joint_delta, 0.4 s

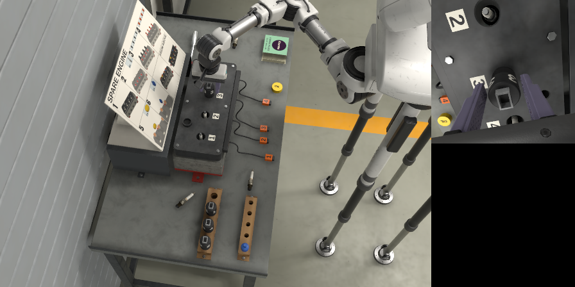R joints 55 95 -82 107 97 -95 -37, 719 -10 196, 1 1 -100, 100 0 1, 46. Torso joints 642. Base. Camera 530 1017 1681, 8 -48 -87, -99 -16 0

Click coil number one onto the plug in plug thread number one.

R448530523500536487559500 T501
